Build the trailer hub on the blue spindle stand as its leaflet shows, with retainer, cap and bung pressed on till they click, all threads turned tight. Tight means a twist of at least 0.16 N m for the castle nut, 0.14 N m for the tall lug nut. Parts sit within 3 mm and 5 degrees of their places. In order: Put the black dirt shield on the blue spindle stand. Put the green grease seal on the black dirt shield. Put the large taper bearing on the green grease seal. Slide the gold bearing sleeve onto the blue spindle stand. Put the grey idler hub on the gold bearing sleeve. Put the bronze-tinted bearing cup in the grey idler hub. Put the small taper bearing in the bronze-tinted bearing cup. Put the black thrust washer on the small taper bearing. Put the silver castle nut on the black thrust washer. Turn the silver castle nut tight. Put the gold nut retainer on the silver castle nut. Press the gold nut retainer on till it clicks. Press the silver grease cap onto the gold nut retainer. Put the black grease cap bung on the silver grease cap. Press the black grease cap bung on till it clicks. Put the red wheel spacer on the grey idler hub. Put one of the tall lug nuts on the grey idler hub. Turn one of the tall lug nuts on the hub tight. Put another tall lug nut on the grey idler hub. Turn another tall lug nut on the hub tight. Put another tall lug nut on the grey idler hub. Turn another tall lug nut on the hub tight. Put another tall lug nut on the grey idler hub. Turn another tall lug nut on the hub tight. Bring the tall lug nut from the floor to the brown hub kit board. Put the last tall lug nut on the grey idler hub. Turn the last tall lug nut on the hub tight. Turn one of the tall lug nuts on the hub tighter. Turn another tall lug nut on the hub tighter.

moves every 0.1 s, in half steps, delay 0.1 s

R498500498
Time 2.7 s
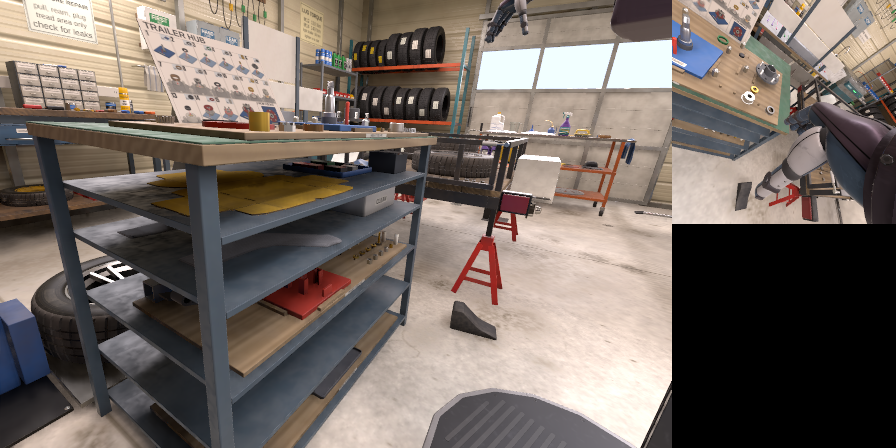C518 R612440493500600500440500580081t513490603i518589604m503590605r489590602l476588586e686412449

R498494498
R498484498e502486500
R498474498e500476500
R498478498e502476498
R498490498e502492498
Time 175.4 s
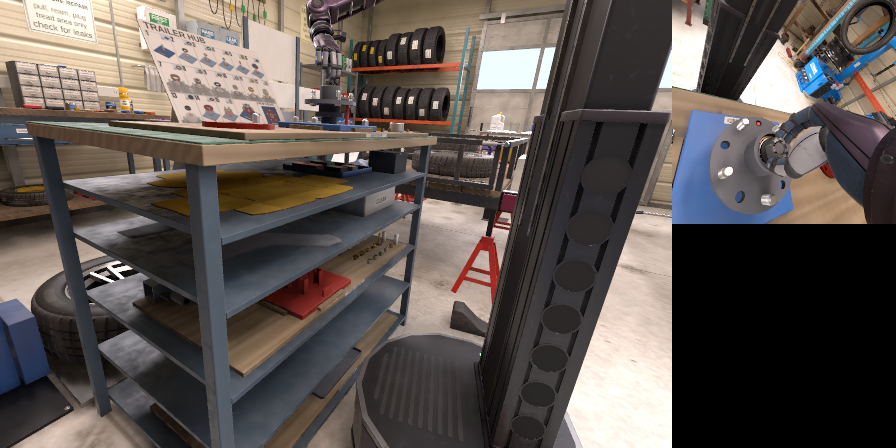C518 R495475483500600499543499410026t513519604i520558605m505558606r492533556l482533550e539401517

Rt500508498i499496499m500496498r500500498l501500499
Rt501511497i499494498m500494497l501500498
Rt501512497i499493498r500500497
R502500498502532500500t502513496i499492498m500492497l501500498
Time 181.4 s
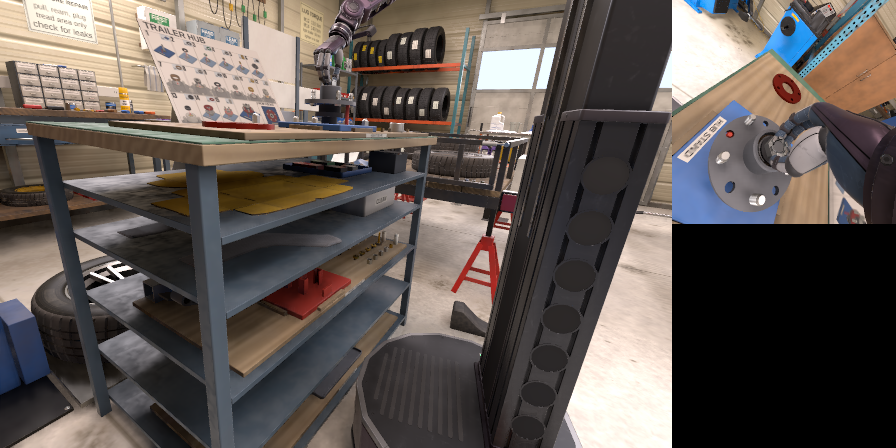C518 R495475484500600501439501421020t511523604i520557605m505555604r492534551l482533546e555391526

R503498495500526500500r500501498l500501498
R503498495500526500500t504506498i499496499m500498499e487470493
R504498491500524500500t504506499m500499500
R504498493500526500500r499501499
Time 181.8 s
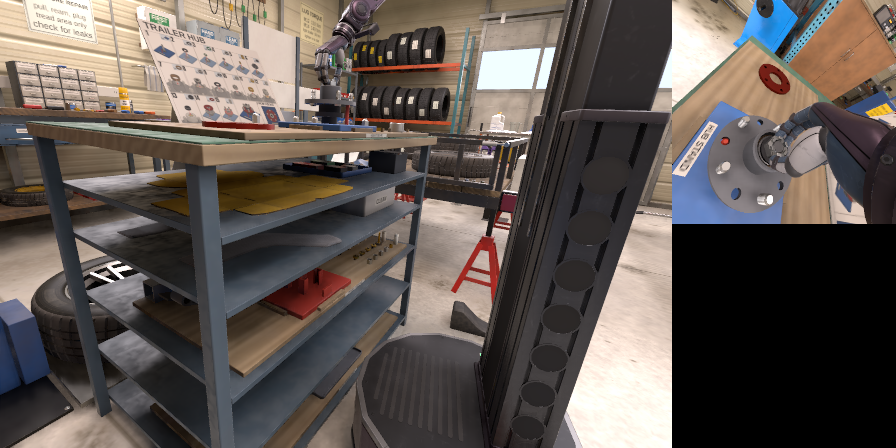C518 R495475484501600500425501433021t512522604i520557605m505555604r492534548l482535543e552384524

R503498495500526502500t504510498i499495499m500497499
R503498495500536502500t505512497
R504500493502558500500i499494499m500496499r500501499
R503498495502586500500t504510498i500495499
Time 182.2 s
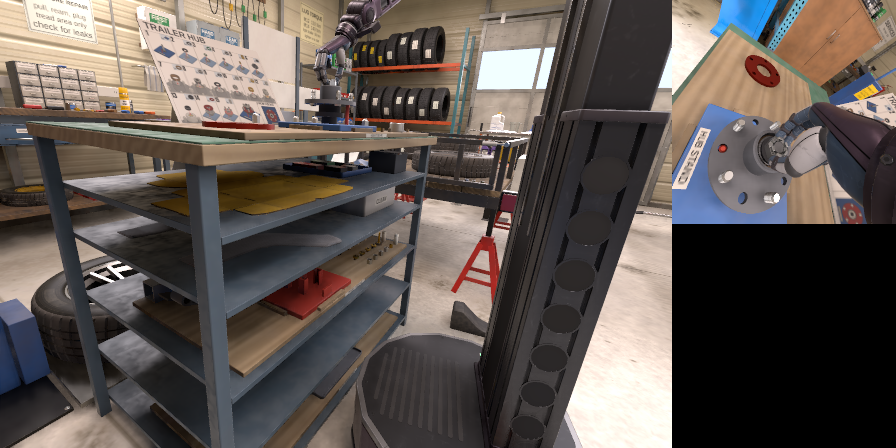C518 R495475484501600500415501448021t512522604i520557605m505555605r491535548l482535543e559392527

R501498496502606502500t504509498m500497499e515564497
R499498496501616504500t504507499i500496499
R499496494499600504500t501503500i499498500m500499500
R499496494499576504500t499499500i499501500m500501500
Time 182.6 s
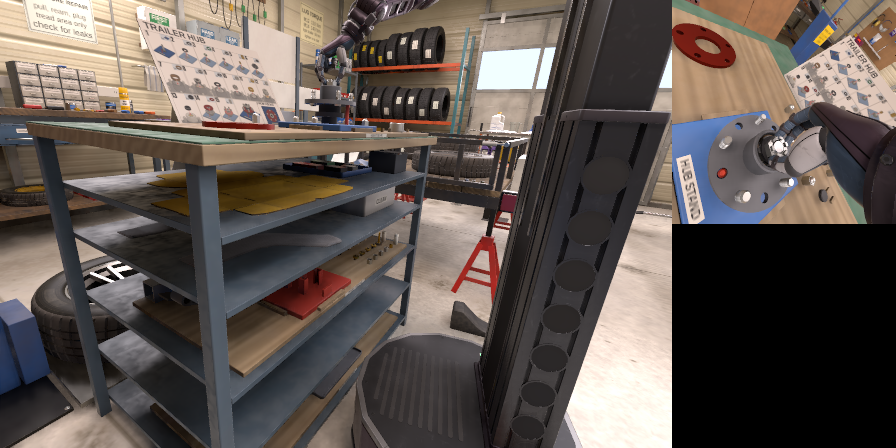C518 R496475484501600500401501516021t512522604i520557605m505555605r491536547l482535543e560407526

R497498493500554502500t500498500i499503500m500503500
R497498495502546500500t501496500i500505500m500505500e465512484
R497498493500544500500t502492500i500507500m500509500r500499503l500500502e449488481
R499498496502540500500t502492499l500499503e434454482
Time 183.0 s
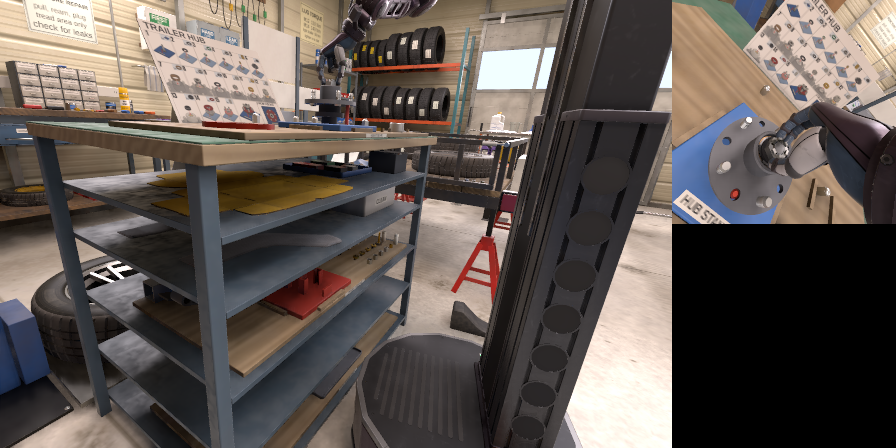C518 R496475483501600500412501548028t511519605i519560605m505558605r491536547l482535543e556410524

Rt501495500r500498504l501498503e452456487
R500498500502510500500t500499500r500499504l501499504
Rm501501500r500499504l500500503
Rt500501500r500500504l500500503
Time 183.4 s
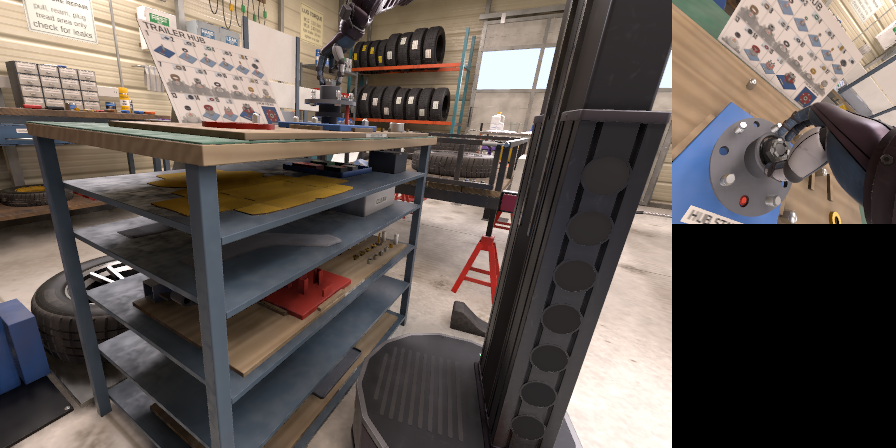C518 R495475483500600500422500562041t513512604i519565605m505565605r492534552l482533547e547404521

R500500498500496500500t500501500r500500502
R500500498500464500500r500500501
R500500498500422500500e551468529
R502500500500388500500
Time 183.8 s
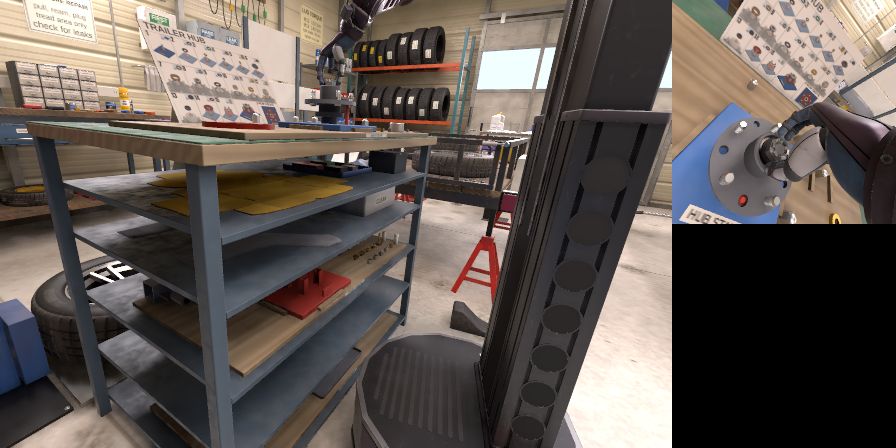C518 R495475483500600500418500557040t513513604i519565605m506566605r492534555l482533550e548403522

R504498501500376500500
R504500499500376500500
R501498494498380500500
R497496495498404502500e464428486
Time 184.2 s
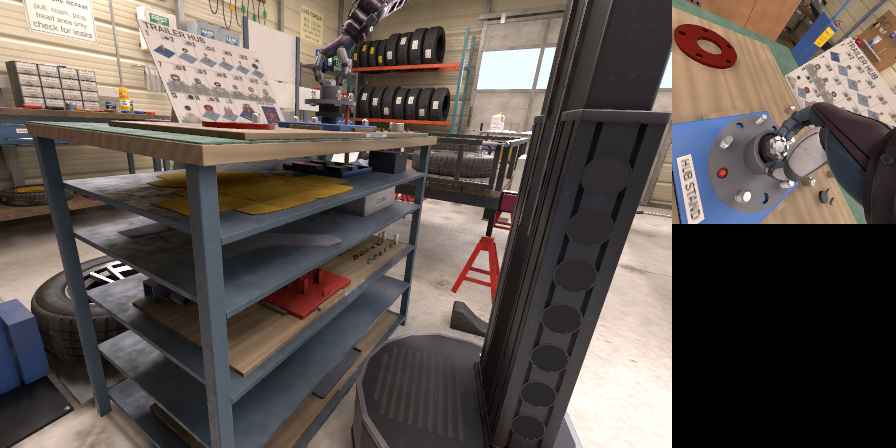C518 R496475484501600501401501486040t513513604i519565605m506566605r492534555l482533550e558395527

R496496499500438502500i501500500
R498498500500464502500
R502498500500474500500e487486493
R500498500500476500500
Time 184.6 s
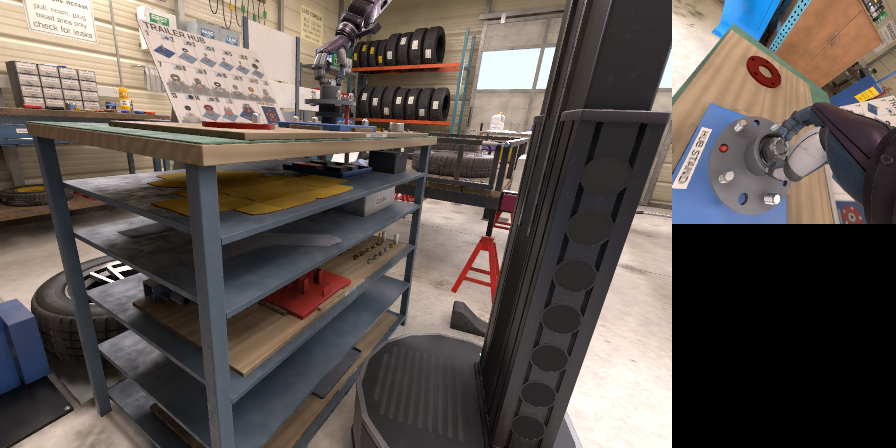C518 R495475483500600500420500440040t513513604i520565605m506566605r492534555l482533550e551384524

R500498498500474500500
R501500496500472500500
R501500496500474500500
R503498497500474500500
